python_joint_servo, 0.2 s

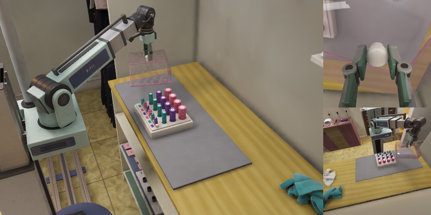R joints -27 106 68 68 0 -106 18, 561 261 1096, 0 0 -100, -15 99 0, 29. Torso joints 668. Base. Camera 67 -1230 1854, 29 77 -57, 93 -37 -3
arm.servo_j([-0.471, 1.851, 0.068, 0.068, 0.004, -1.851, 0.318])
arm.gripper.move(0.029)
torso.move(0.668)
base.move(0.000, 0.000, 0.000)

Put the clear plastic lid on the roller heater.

arm.servo_j([-0.377, 1.876, 0.054, 0.054, 0.004, -1.877, 0.159])
arm.gripper.move(0.021)
